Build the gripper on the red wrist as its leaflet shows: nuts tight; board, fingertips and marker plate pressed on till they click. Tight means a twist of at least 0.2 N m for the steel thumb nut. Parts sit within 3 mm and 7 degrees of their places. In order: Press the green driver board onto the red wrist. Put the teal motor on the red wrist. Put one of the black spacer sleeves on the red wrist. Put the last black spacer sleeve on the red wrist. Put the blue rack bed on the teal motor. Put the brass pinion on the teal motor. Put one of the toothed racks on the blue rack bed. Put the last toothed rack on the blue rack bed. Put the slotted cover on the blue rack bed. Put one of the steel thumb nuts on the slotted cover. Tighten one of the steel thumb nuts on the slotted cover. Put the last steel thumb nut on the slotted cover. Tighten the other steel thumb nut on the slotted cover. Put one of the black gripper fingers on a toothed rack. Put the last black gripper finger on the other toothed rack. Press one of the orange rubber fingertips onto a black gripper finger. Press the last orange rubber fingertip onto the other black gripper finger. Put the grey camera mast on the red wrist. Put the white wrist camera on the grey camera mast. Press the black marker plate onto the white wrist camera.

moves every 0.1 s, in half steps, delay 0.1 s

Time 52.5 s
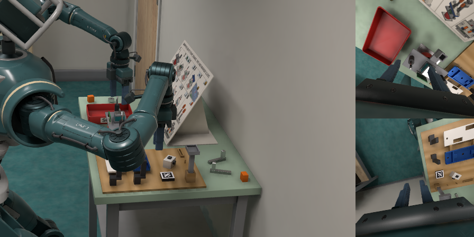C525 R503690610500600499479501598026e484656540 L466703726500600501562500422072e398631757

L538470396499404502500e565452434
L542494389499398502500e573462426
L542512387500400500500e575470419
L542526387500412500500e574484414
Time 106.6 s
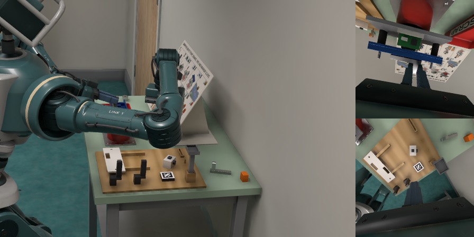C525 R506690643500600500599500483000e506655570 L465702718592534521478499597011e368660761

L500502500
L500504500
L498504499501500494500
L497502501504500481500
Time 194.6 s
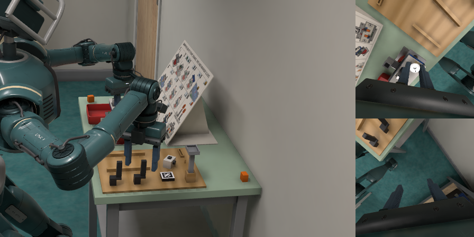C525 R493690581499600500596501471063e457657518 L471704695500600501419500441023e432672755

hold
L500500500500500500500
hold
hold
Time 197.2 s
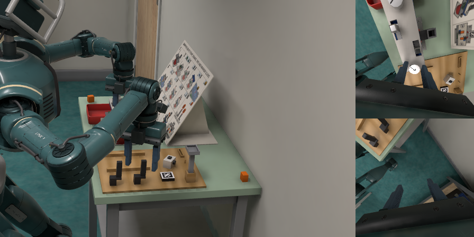C525 R493690581499600500596501471063e457656518 L471704695500600501599500486034e430664757

L500498500502396499500
L500498500502398499500
L500500500499398498500
L500502500499398498500
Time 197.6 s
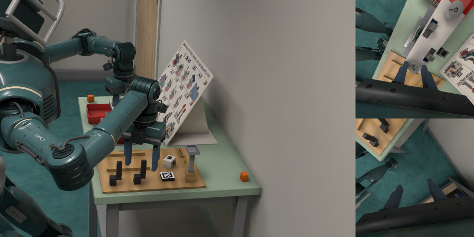C525 R493690581499600500596501471063e457657518 L471704695500600501580499560034e430663757

L500502500500396500500
L500500500500396500500
L500500500499398498500
L500500500501398497500
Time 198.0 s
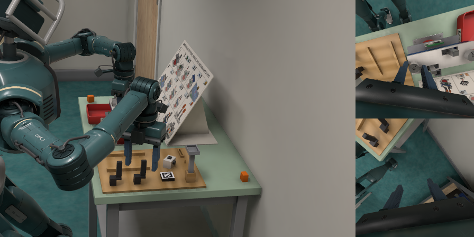C525 R493690581499600500596501471063e457657518 L471704695500600501514499599034e430663757

L500500500500396500500e498490501
L500500500500396500500
L500500500500396500500
L500500500500398500500
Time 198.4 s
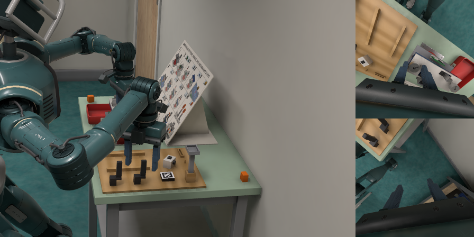C525 R493690581499600500596500471063e457657518 L471704696500600501440499580034e430661758

L500500500500406500500
L500500500500426500500
L500500500500450500500
L500500500500476500500
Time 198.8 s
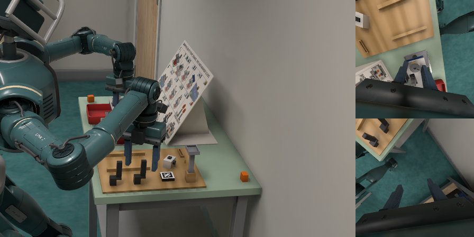C525 R493690581499600500596501471063e457657518 L471704695500600501403500524034e430661758

hold
hold
L500500500500502500466
hold
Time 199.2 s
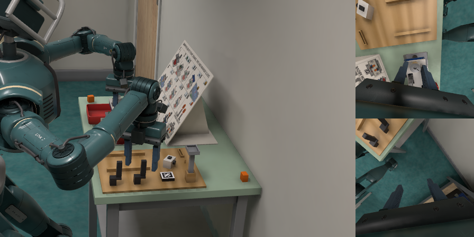C525 R493690581499600500596501471063e457657518 L471704695500600501401500514034e430661758

hold
hold
L500500500500502500500
L500500500500520500500
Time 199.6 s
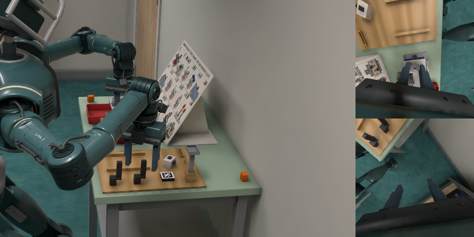C525 R493690581499600500596501471063e457657518 L471704696500600501401500514023e430661758

L500500500500544500500
L500500500500572500500
L500500500500594500500e498496501
L500500500500602500500
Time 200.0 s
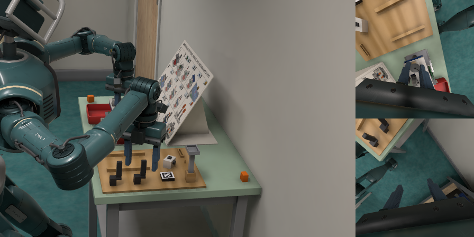C525 R493690581499600500596501471063e457657518 L471704695500600501411500545023e430662757

L498500501500604500500
L498500501501604502500
L498500501501604502500
L498500504501606502500
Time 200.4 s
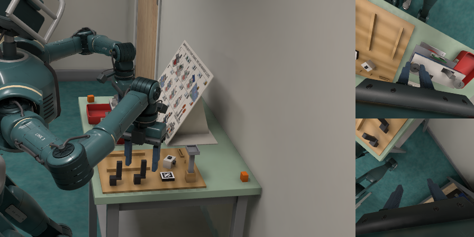C525 R493691581499600500596501471063e457656518 L472704695500600501468499595023e430662757

L498500504501604502500
L498500504501604502500
L498500504501604502500e500498500
L497500507503604501500
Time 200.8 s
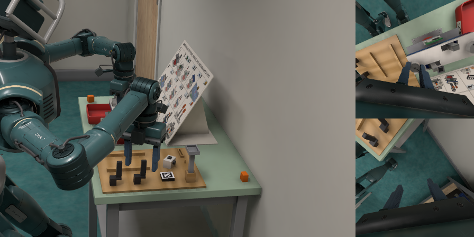C525 R493690581499600500596501471063e457656518 L472704695501600500545500589023e430663757

L497500507503604501500
L498500508504604502500
L500500507504604502500
L501500509503602501500
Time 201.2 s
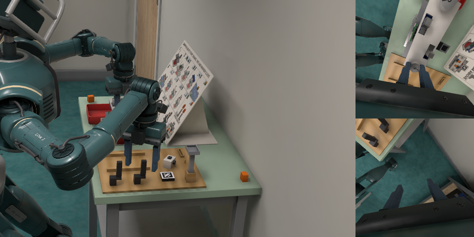C525 R493690581499600500596501471063e457657518 L471704694500600500595500530023e430664757

L501500509503602501500
L501500509503604501500e498494501
L503500508503604501500
L503500508503602501500
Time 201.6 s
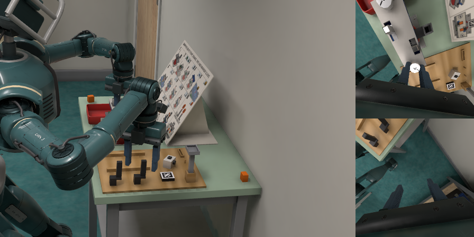C525 R493690581499600500596501471063e457656518 L471704694500600500589500454023e430664757

L503500508503604501500
L504500507503602501500
L504500507503604501500
L504500507502604499500
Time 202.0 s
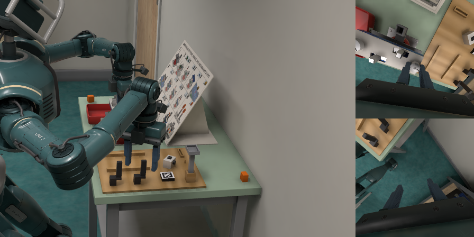C525 R493690581499600500596500471063e457656518 L471704695500600500530500405023e430665757

L506500506502604499500
L505500504502602499500e500494500
L505500504502600499500
L505500504503584501500
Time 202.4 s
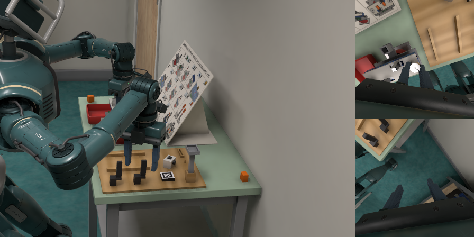C525 R493690581499600500596500471063e457656518 L471704695500600500453500412023e430665757

L504500502502556499500
L504500502502524499500e502508499
hold
hold
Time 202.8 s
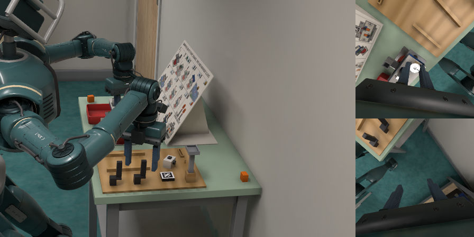C525 R493690581499600500596501471063e457656518 L471704695500600501420500440023e430666757

L504500502500500500514
L504500502500500500511
hold
L500500500502498499500
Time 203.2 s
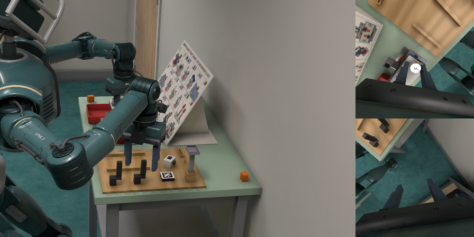C525 R493690581499600500596501471063e457656518 L471704696500600501419500441034e430666757

L500500500502496499500
L500500500500478500500
L500500500499456498500
L500500500499428498500
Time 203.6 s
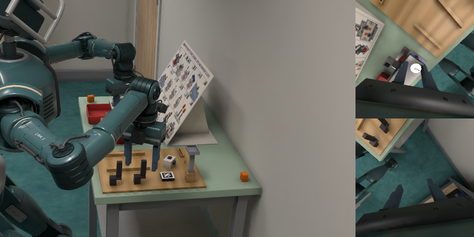C525 R493690581499600500596501471063e457656518 L471704696500600501424501435034e430666757

L500500500500408500500e500486500
L500500500500400500500e498474504
L500500500500396500500
L499498498499396498500
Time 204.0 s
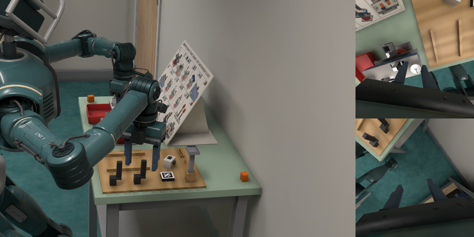C525 R493691581499600500596501471063e457657518 L471704696500600501478501403034e430663757

L500498500499396498500
L500500500500398500500
L500502500500398500500
L500500500500398500500
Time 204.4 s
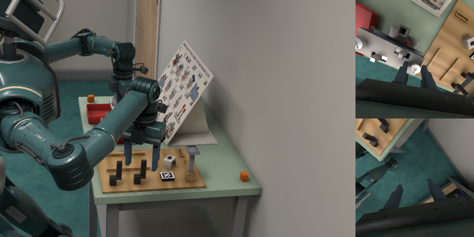C525 R493690581499600500596501471063e457657518 L471704696500600501553501415034e430663757

L500500500499396498500e497492502
L500500500501396497500
L500500500502396499500
L500500500500398500500
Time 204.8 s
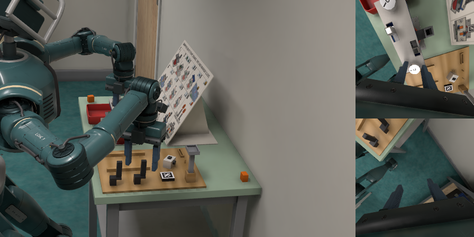C525 R493690581500600500596500471063e457656518 L471704696500600501597500477034e430662758

L500500500499398498500
L500500500499396498500
L500500500499396498500e499490498
L500498500500398500500
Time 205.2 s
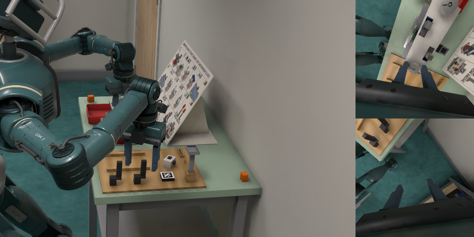C525 R493690581499600500596501471063e457657518 L471704696500600501585499552034e430662758

L500498500500398500500
L500500500500396500500
L500500500502396499500
L500500500502396499500
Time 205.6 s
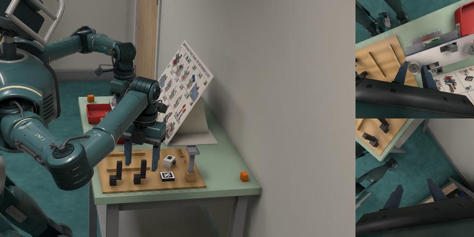C525 R493690581499600500596501471063e457657518 L471704696500600501524499597034e430660758

L500500500499398498500
L500500500499398498500e495488503
L500500500500398500500
L500500500500396500500
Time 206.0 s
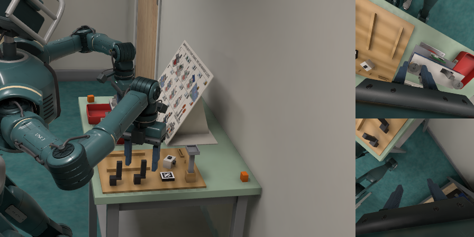C525 R493690581499600500596501471063e457657518 L471704696500600501449499586034e429659758

L500500500500398500500
L500500500502414499500
L500500500502436499500
L500500500500464500500
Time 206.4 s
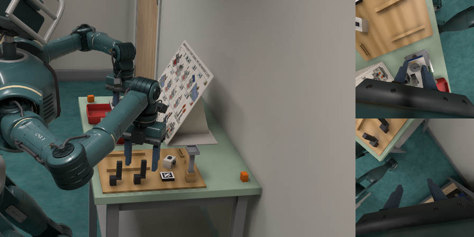C525 R493690581499600500596501471063e457657518 L471704696500600501405500530034e429658758

hold
hold
L500500500500500500466
hold
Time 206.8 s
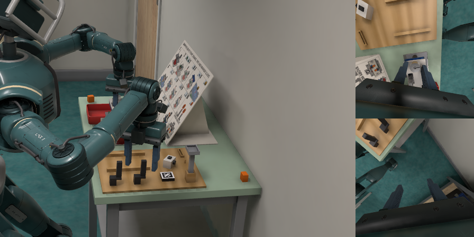C525 R493690581499600500596501471063e457657518 L471704696500600501401500514034e429658758

hold
hold
L500500500500504500500
L500500500500522500500
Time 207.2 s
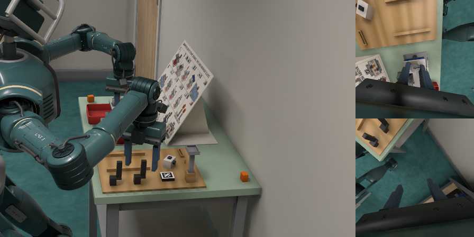C525 R493690581499600500596501471063e457657518 L471704696500600501401500514023e429658758

L500500500500544500500
L500500500500574500500
L500500500500596500500
L500500500500606500500e498498501
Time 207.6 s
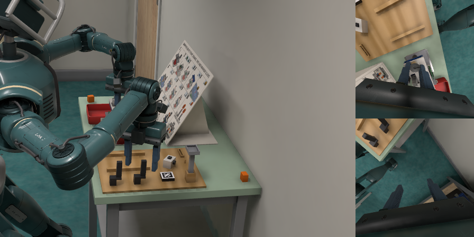C525 R493690581499600500596501471063e457657518 L472704696500600501411500546023e429659758

L498500501501608502500
L498500501501610502500
L497500502501608502500
L497500502501610502500
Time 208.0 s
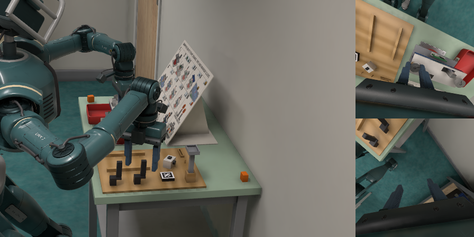C525 R493690581499600500596501471063e457656518 L472704695501600501472499596023e430659758

L498500504501608502500
L498500504502610503500
L496500505502610503500
L497500507501610502500e499498498
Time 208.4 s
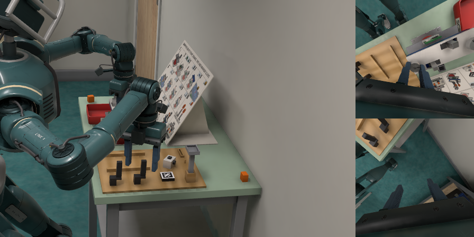C525 R493690581499600500596501471063e457656518 L472704695501600500551500586023e430661757

L499500506503610501500
L502500503502610499500
L501500502500610500500
L501500502501610502500
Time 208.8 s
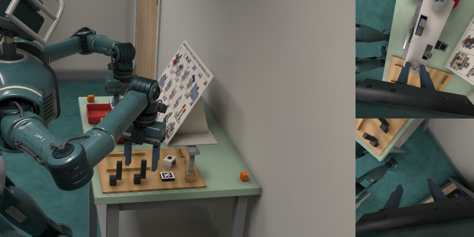C525 R493690581499600500596501471063e457657518 L471704695500600501598500522025e430662758

L501500502501608502500e502498499
L500500500500590500500
L500500500500568500500
L499500498500538500500
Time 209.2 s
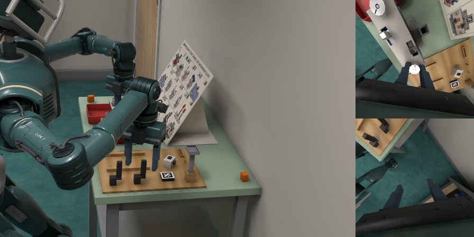C525 R493690581499600500596501471063e457656518 L472704696500600501586500448025e430662758

hold
L498500501
hold
L498500501501504502500
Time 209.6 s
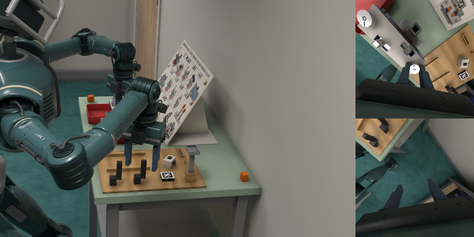C525 R493690581499600500596501471063e457657518 L472704695501600501576500435023e430662757

L498500501501528502500
L498500501501558502500
L497500499499576503500
L496500501501580502500
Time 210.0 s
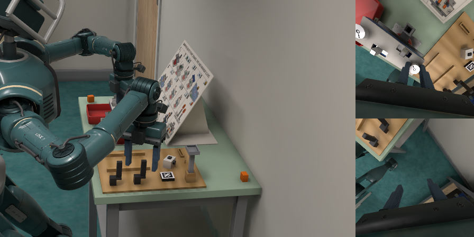C525 R493690581499600500596501471063e457656518 L472704695500600501555501416025e430663757

L497500502501580502500
L498500504501576502500e500494500
L499502503501548502500
L501500504500518500500
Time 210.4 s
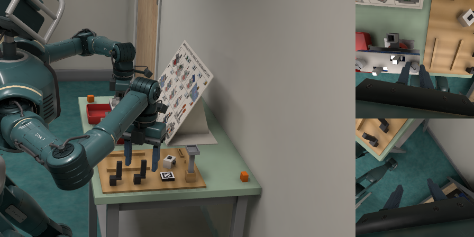C525 R493691581499600500596501471063e457657518 L471704695500600501503501400024e430663757

hold
hold
L499500506503524501500
L499500506503544501500
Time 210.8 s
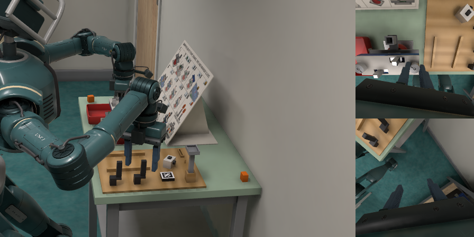C525 R493690581499600500596501471063e457657518 L472704695500600500497500400024e430663757

L499500506503534501500
hold
L501500504
hold
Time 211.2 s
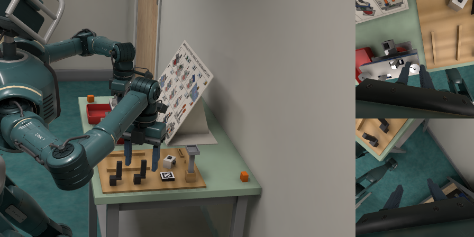C525 R493690581499600500596501471063e457657518 L471704695500600501478501402025e430663757

L500500500500500500500
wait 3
L501500502500500500515
L500500500500500500508
L500500500
hold
